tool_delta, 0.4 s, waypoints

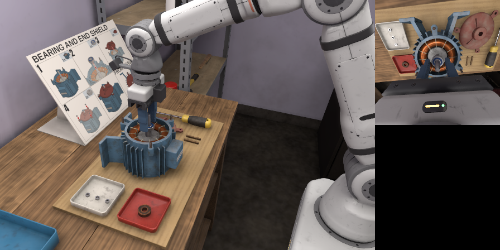R -80 447 642, 1 100 0, 34 0 94, 38. Camera 602, 3 57 82, 100 -5 0

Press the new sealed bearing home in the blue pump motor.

R500500504
